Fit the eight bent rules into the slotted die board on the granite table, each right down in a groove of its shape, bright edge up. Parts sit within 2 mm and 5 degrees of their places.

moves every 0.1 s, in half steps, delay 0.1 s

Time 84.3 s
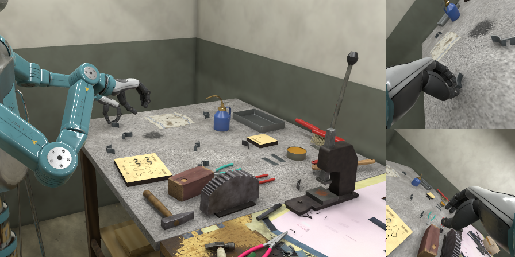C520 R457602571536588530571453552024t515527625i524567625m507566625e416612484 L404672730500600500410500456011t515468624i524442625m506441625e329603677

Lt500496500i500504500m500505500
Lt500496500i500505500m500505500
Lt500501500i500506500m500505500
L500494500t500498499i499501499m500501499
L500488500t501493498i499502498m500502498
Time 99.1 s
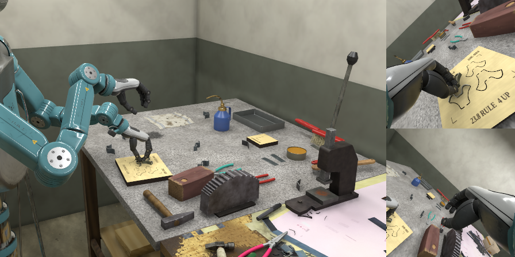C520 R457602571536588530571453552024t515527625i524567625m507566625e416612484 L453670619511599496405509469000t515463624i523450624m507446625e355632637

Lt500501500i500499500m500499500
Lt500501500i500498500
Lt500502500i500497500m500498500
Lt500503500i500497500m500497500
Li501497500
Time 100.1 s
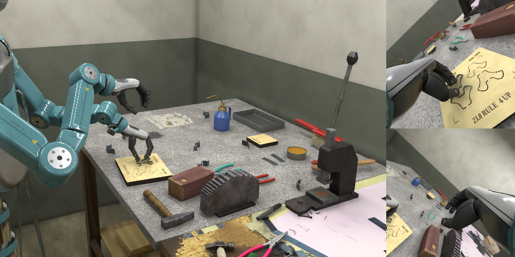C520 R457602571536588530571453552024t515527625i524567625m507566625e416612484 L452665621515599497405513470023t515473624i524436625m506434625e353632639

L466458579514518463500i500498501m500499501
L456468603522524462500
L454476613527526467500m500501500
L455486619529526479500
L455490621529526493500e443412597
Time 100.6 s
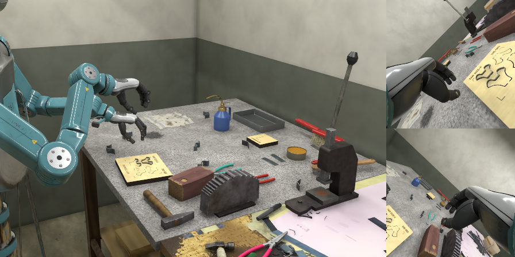C520 R457602571536588530571453552024t515527625i524567625m507566625e416612484 L443657647542590509410543495025t515473624i524433626m507433625e331623660

L457494621528526508500e470384602
L462494616521526519500e493368594
L470496598510520525500
L477498579502514526500
L479500568500512526500
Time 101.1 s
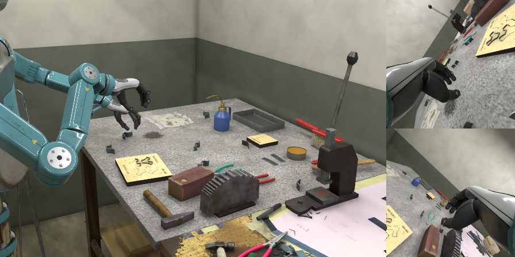C520 R457602571536588530571453552024t515527625i524567625m507566625e416612484 L434656674532594515406528519025t515473624i524434626m507433625e329594681

L479500568498512527500
L480502564492514528500
L483504558488514526500e526504498
L486506551486516527500
L487514545486514525500
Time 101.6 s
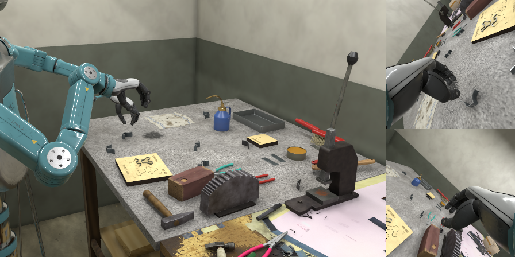C520 R457602571536588530571453552024t515527625i524567625m507566625e416612484 L429657690510599507405507530025t515473624i524434626m507433625e336589682

L492518538487512520500
L494518523490506514500
hold
L500502502500500500500
hold
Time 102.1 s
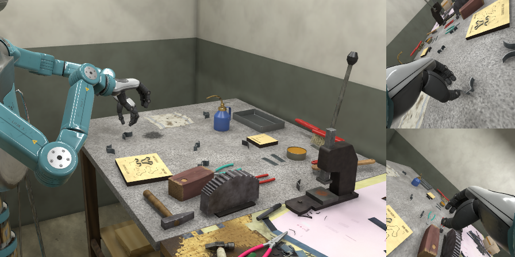C520 R457602571536588530571453552024t515527625i524567625m507566625e416612484 L427660695500600500406500535025t515473624i524434626m507433625e343592680

hold
L491514493
L482530487
L482540487
L488542490
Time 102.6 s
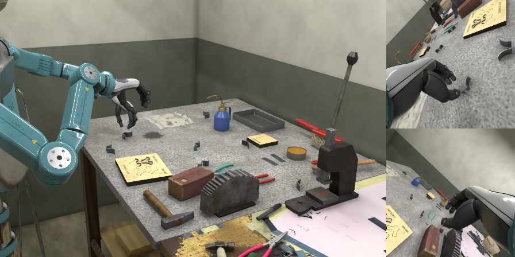C520 R457602571536588530571453552024t515527625i524567625m507566625e416612484 L425665694500600500406500535025t515473624i524434626m507433625e341594680

L495540495
L500530498t500498500i500503500m500503500
L500516500t500496500i500506500m500505500
Lm500505500
Lt500497500i500506500m500505500
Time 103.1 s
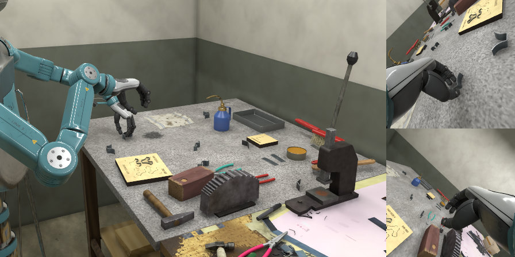C520 R457602571536588530571453552024t515527625i524567625m507566625e416612484 L424672693500600500406500535017t516470624i524438626m507438625e342597678

Lt500497500i500506500m500505500
Lt500497500i500506500m500505500
Lt500497501i499506500m500505500
Lt499496501i499506500m500505500
Lt499501500m500506500
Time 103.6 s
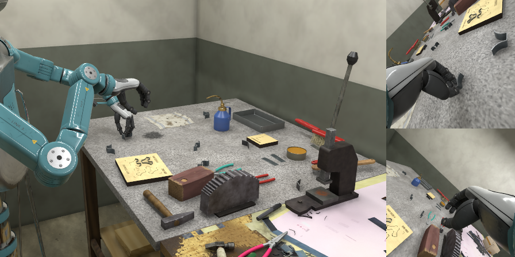C520 R457602571536588530571453552024t515527625i524567625m507566625e416612484 L424672693500600500406500535006t515467625i524446626m507444626e342597678

L500496500t500497499i500503499m500502499
L500488500t501492497i499504498m499502498
L500476500t501489497i499503498m499502498
L500468500i500500499
L500476500t500491497i500501499m500504498
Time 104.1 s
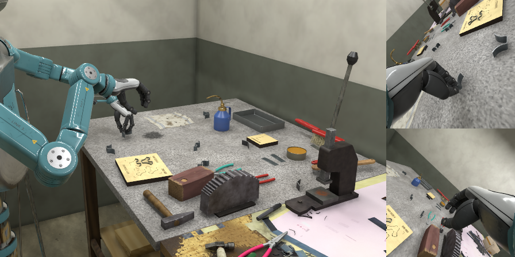C520 R457602571536588530571453552024t515527625i524567625m507566625e416612484 L424667693500600500406500535001t515465624i522453625m506446625e340595679

hold
Lt500491498
hold
hold
L503482491504498497500
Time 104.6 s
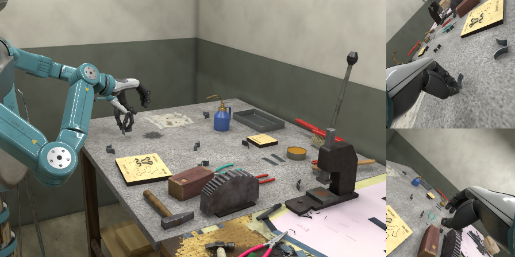C520 R457602571536588530571453552024t515527625i524567625m507566625e416612484 L424666693500600500406500535000t515465625i522454624m507447625e340594680

L505464479507494495500
L506464461510488488500
L511474441513482482500
L513482431511480480500
L514486425507482479500
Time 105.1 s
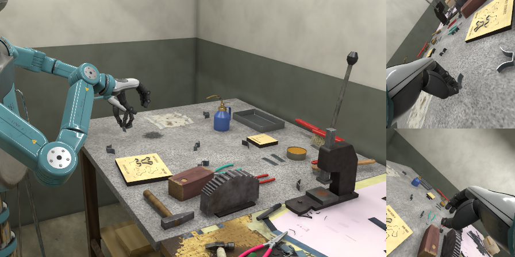C520 R457602571536588530571453552024t515527625i524567625m507566625e416612484 L426659682511599510403508524000t515465625i522454624m507447625e332587683

L516490424503482481500
L517492422499480482500
L522494411495474483500
L526494400489470486500
L529494396485468492500
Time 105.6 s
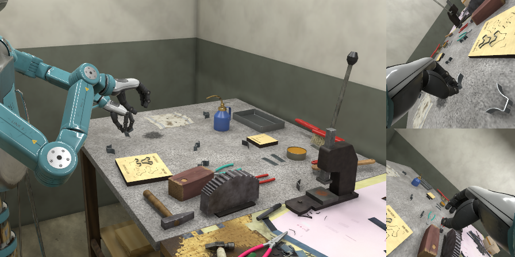C520 R457602571536588530571453552024t515527625i524567625m507566625e416612484 L432657659523597511403523504000t515465625i522454624m507447625e330598679

L529496396482468501500
L531500395478468512500
L533502395477470522500t501490497i500499500
L534504397479472532500
L531508404484472537500
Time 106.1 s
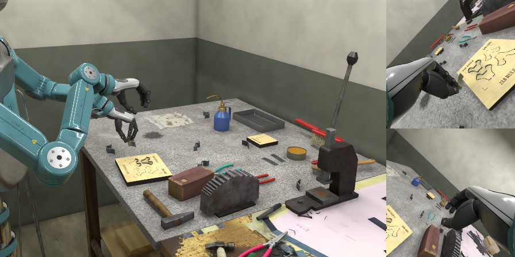C520 R457602571536588529571453552024t515527625i524567625m507566625e416612484 L439657632509600498404508473000t515465625i522453624m507447625e348616663

L528512414488474540500
L523518429494480539500
L516526451497488529500
L509528470499494518500
L502518488499496508500
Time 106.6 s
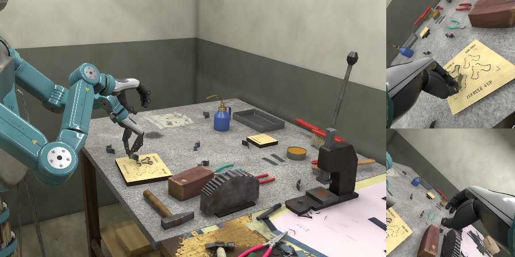C520 R457602571536588529571453552024t515527625i524567625m507566625e416612484 L443662615481598492412479458000t515465624i522453624m507447625e368620646

hold
hold
hold
L503512504501502494500
L505520503502504488500
L503518504
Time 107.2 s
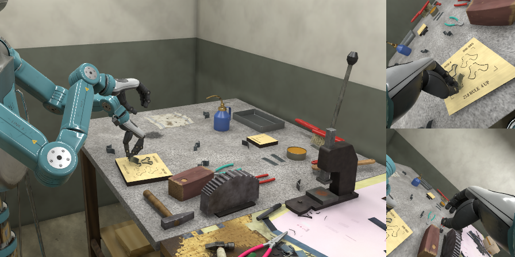C520 R457602571536588530571453552024t515527625i524567625m507566625e416612484 L443665615482598492411481458000t515465624i522453624m507447625e366621646

L503510504
hold
L504502501
L504502501
L504502501
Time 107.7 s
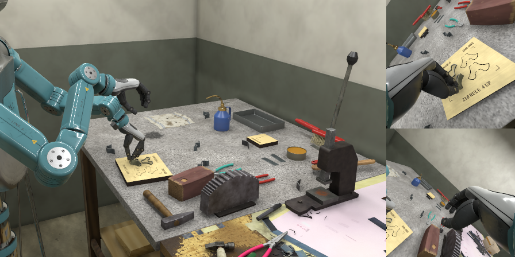C520 R457602571536588530571453552024t515527625i524567625m507566625e416612484 L444666616485599492410483459000t515465624i522454624m507447625e366622646

L505502503
L503502506
L501502504500496500500
hold
L498502498500502500500
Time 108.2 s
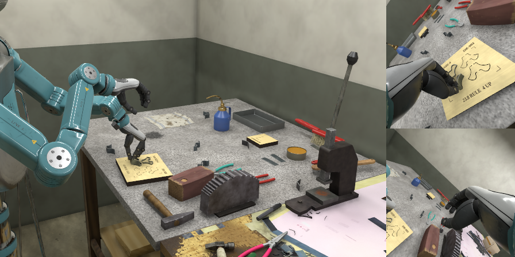C520 R457602571536588530571453552024t515527625i524567625m507566625e416612484 L445667616485599492411483458000t515465625i522454624m507447625e366622646

L497502494502508500500
L499504496502504498500
L502502498501498496500t502490497i501499500m499502500
L500502500501494494500
L498502502503494491500
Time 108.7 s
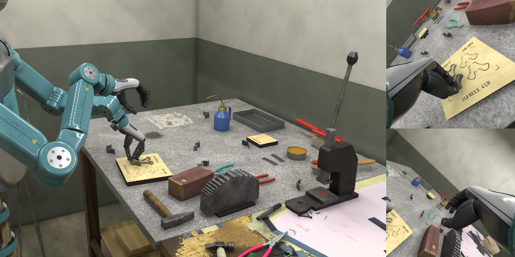C520 R457602571536588530571453552024t515527625i524567625m507566625e416612484 L444667615487599493410485459000t515465625i522454624m506447625e365622646

L496504503504500489500
L494506501506508489500
L496506499507504491500
L495508497505498491500
L495508497503496491500
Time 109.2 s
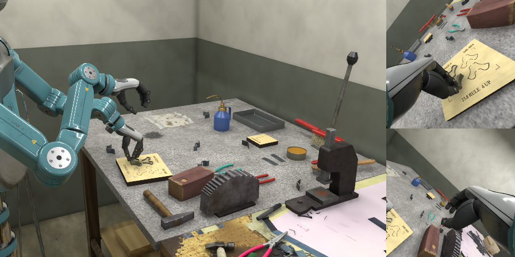C520 R457602571536588530571453552024t515527625i524567625m507566625e416612484 L444667615496600497409496459000t516465625i523454624m506446626e361624647

L496508499503498491500
hold
L498508498
hold
hold
L498498500499502504500
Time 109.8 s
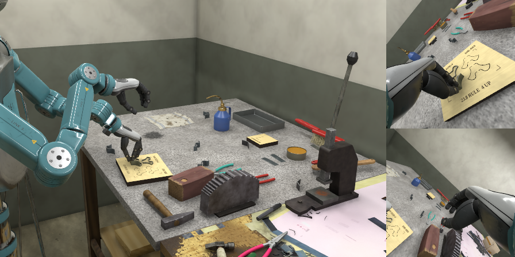C520 R457602571536588530571453552024t515527625i524567625m507566625e416612484 L444667615502600499409501458000t515465624i523454624m506446626e360625647

L500490500496502511500
L504484499493504521500
L506484499490504528500
L504490499493504519500t501490497i500499500m500504498
L500496500495502509500
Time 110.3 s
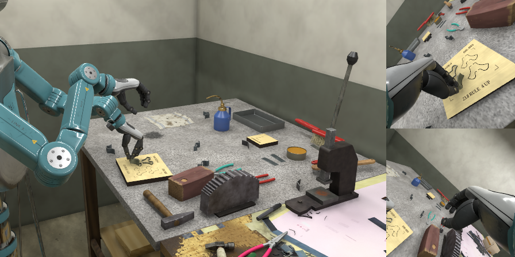C520 R457602571536588530571453552024t515527625i524567625m507566625e416612484 L444665615486599494409485461000t516465624i523453624m506446626e365622646

hold
hold
hold
L502506502499502494500
L503510504496506490500
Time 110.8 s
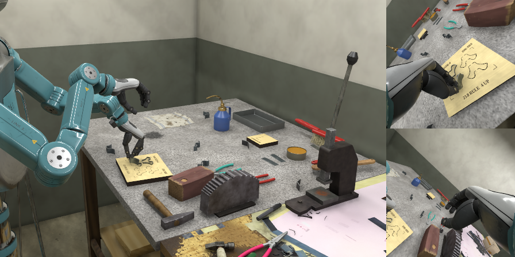C520 R457602571536588530571453552024t515527625i524567625m507566625e416612484 L443664615485599493409483462000t516465624i522453625m506447625e365622647

L501510506
L503508504
hold
L504502501
L504500501
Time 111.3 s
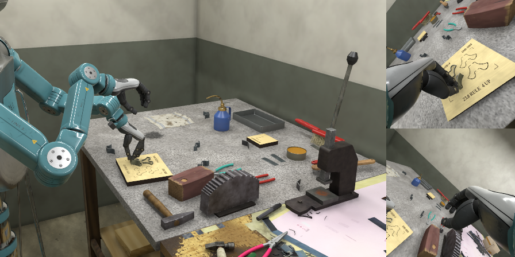C520 R457602571536588530571453552024t515527625i524567625m507566625e416612484 L444667616488599492408486464000t516465624i522453625m506447625e363622648

L504500501e505496505
L503502504
L503502506
L501502504500496500500
L498502502
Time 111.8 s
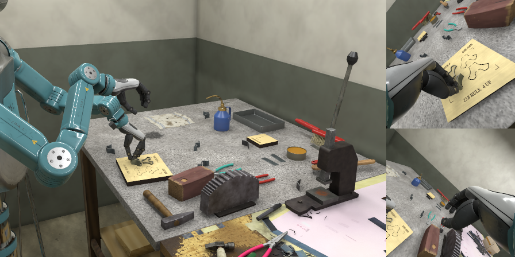C520 R457602571536588530571453552024t515527625i524567625m507566625e416612484 L445667616488599492408486464000t516465624i522453624m506447625e364622648

L498504498500502500500
L497504496500508500500
L499504494500504498500
L499502496501498496500
L500502500503494493500
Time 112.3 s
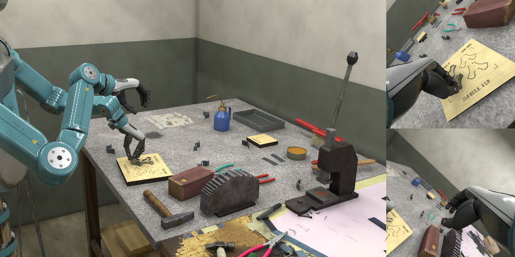C520 R457602571536588530571453552024t515527625i524567625m507566625e416612484 L444667616489599492407487465000t516465624i522453624m506447625e363622648

L498502502503494491500
L494504503505502491500
L494504501504508489500
L495504497504504489500
L497504496504498489500
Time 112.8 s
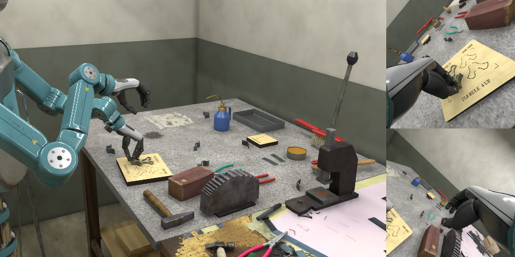C520 R457602571536588530571453552024t515527625i524567625m507566625e416612484 L444668616498600495406496466000t515465624i522453624m506447625e359624649

L497504496504496489500
L496502499505498491500
hold
hold
hold
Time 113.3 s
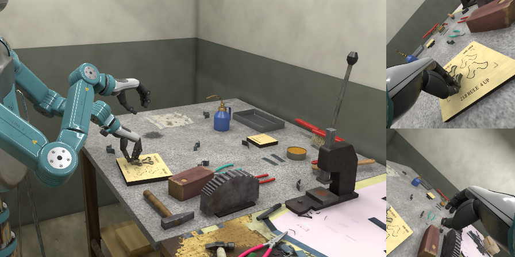C520 R457602571536588530571453552024t515527625i524567625m507566625e416612484 L443668616504600498407503464000t515464624i522453625m506447625e357625649

L500506500
L500510500
L500510500
L500506500t500493498i501497501m500502499
L500504500t500498499i500499500m500501499
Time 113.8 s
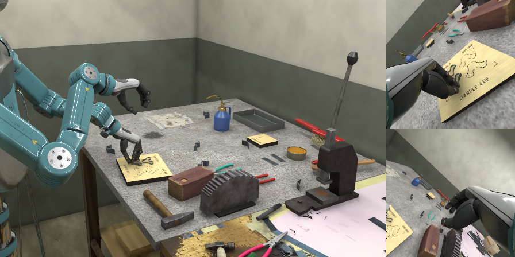C520 R457602571536588530571453552024t515527625i524567625m507566625e416612484 L443670616504600498407503464000t515464624i522453625m507447625e357625649

Lt500501500m500499500
Lt500501500i500498501m500499500
Lt500502500i501495502m500498500
Lt500502500i500496501m500497500
Lt500503500i500494501m500497500
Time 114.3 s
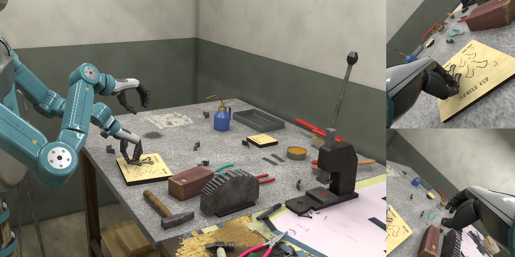C520 R457602571536588530571453552024t515527625i524567625m507566625e416612484 L443670616504600498407503464003t515466624i522451625m507444625e357625649

Lt500503500i500496500m500497500
L500498500t500505500i500496500m499497500
L500478500500500498500t500511500i500486500m500492500
L500454500501500496500t500511500i500487498m500492500
L498430500503500481500t500504500i501489500
